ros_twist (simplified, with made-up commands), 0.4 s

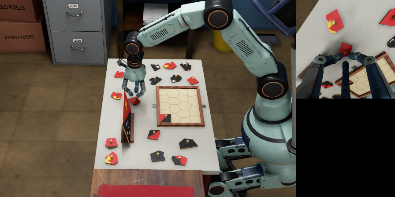R 529 -74 54, -1 0 -100, -95 -31 1, 17, tips 0 -17 146, 14 8 146, -14 8 146. Base. Camera 486 1253 1178, -1 -75 -66, -100 0 1

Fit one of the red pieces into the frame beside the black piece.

twist: {linear: {x: 0.006, y: -0.001, z: -0.003}, angular: {x: 0.00, y: 0.01, z: -0.03}}
gripper: {position: 0.017}
thumb: {thumb_x: 0.000, thumb_y: 0.000, thumb_z: 0.000}
index: {index_x: 0.000, index_y: 0.000, index_z: 0.000}
middle: {middle_x: 0.000, middle_y: 0.000, middle_z: 0.000}
cmd_vel: {linear: {x: 0.000, y: 0.000}, angular: {z: 0.000}}
